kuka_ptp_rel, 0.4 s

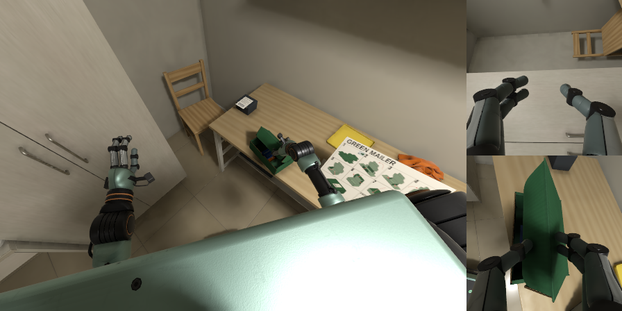R joints -7 23 100 15 -53 69, 529 -364 169, 64 -6 -77, 33 -88 34, 36, tips 0 -27 145, 12 24 146, -12 27 146. L joints -32 8 140 -2 -16 3, 470 235 451, 100 -7 4, 4 10 -99, 50, tips 0 34 146, 12 -33 146, -12 -33 146. Torso joints 891. Base. Camera 118 -17 858, 51 -12 -85, -23 -97 0

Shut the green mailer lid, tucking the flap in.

R: PTP_REL {A1 -1.81, A2 -6.94, A3 -0.79, A4 -14.15, A5 4.90, A6 -0.97}
R: GRIP(37.3)
R: SET_thumb({thumb_x 0.0, thumb_y -2.1, thumb_z 0.6})
R: SET_index({index_x 0.0, index_y 1.5, index_z 0.3})
R: SET_middle({middle_x 0.0, middle_y 1.3, middle_z 0.2})
L: PTP_REL {A1 -0.02, A2 0.14, A3 0.02, A4 -0.29, A5 0.01, A6 0.41}
L: GRIP(50.6)
